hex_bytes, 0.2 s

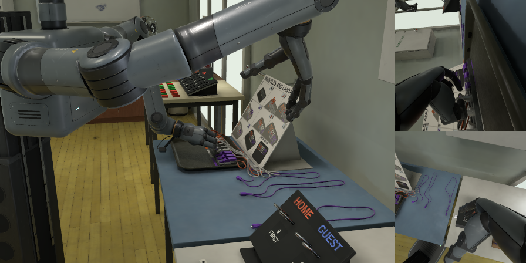R 146 173 825, -57 75 35, 79 61 0, 96, tips 17 -13 122, 29 106 123, 6 107 125, -18 107 121. L 60 514 1454, 77 50 39, -56 26 79, 9, tips 17 -28 108, 25 -63 109, 6 -44 71, -13 -40 63. Base. Camera 558, 0 30 95, 100 1 0

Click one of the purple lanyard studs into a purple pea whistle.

8008008008008008000008008008008008008008008008008008008007387797469A1935923E957FF7F37FF8008008008008008008017FF80E800800800
